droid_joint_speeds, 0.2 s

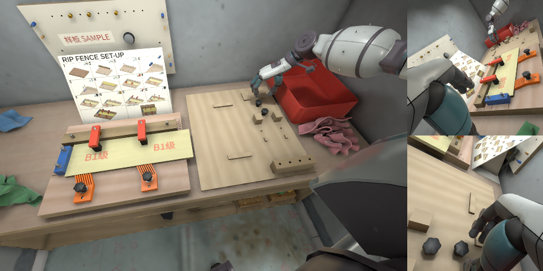R joints 75 80 -77 81 124 -55 -72, 607 -600 88, 0 0 -100, 56 83 0, 40, tips 22 28 153, 33 88 155, 9 89 154. L joints 84 77 -74 79 144 -74 -87, 636 511 241, 9 -33 -94, -22 91 -35, 119, tips 21 14 152, 30 -130 154, 6 -130 154. Torso joints 529. Base. Head -27 54. Camera 143 -34 655, 53 -27 -81, -46 -89 0

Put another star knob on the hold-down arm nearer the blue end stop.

[-0.10, -0.01, -0.02, 0.10, -0.02, 0.16, 0.03, 0.66, 0.000, 0.000, 0.000, 0.000, 0.000, 0.000, 0.000, 0.000, 0.000, 0.00, 0.00, 0.00, 0.00, 0.00, 0.00, 0.00, 0.00, 0.000, 0.000, 0.000, 0.000, 0.000, 0.000, 0.000, 0.000, 0.000, 0.000, 0.000, 0.000, 0.00, 0.00, 0.00]
